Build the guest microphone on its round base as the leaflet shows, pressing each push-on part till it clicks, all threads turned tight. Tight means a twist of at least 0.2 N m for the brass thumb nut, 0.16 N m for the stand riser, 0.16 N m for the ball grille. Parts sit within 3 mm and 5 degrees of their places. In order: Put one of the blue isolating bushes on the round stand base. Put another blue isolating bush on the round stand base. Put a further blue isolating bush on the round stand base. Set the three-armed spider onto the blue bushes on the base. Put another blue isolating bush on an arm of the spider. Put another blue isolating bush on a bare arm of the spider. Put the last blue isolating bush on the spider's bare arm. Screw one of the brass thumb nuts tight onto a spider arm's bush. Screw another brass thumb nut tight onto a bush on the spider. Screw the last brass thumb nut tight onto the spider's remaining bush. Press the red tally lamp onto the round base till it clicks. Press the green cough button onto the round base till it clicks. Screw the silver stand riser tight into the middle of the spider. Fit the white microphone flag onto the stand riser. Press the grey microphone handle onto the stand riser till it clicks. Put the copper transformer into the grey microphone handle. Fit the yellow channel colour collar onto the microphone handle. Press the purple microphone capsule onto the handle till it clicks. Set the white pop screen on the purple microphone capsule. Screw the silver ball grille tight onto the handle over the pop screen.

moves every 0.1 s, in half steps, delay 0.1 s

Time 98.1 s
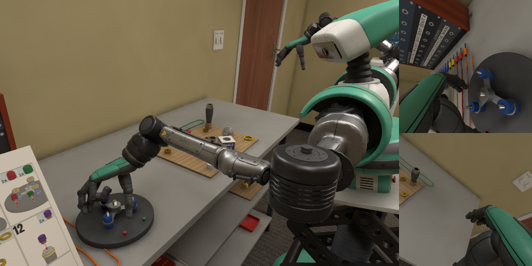C523 R608550566499600500418500557096t515488623i521606624m504606625r487607622l472604602e705532532 L456608378496591460599500490081t515502624i524407626m506405625r490460566l479461560e547557339

L514450567504508500500t500488500i500511500m500512500
L518476591508516498500t500488500i500510500m500512500
L520498601512522497500t500495500i500501500m500501500r500500499
L522506603514524497500t500501500i500501500m500501500r499500500
L524510603514526495500t500497500i500502500m500503500
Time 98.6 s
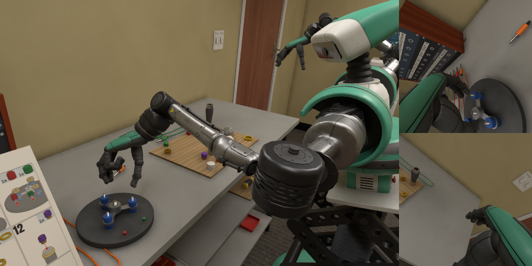C523 R608550566499600500418500557096t515488623i521606624m504606625r487607622l472604602e705532532 L460600399492594466597500477053t515487625i524419626m506418626r490460566l479461560e542559343

L524510603516530495500t500497500m500504500
L522510603516532495500t500499500i500502500m500502500e475506524
L522510601516532493500t500499500i500501500m500501500
L522510603515532491500t500499500r501500500
L522514603515530491500
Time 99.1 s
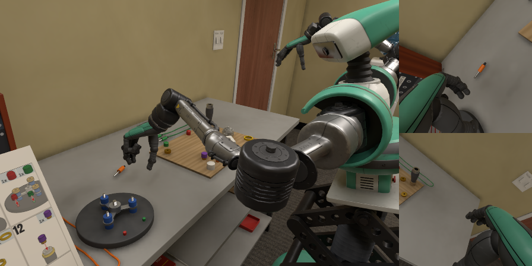C523 R608550566499600500418499557096t515488623i521606624m504606625r487607622l472604602e705532532 L467603426490598481588499452049t515486625i524422626m506422626r490460566l479461560e535562349

L522510603515530491500
L522510601513530491500
L522508601513528491500
L522508603511526491500e467512556
L522506603509522491500
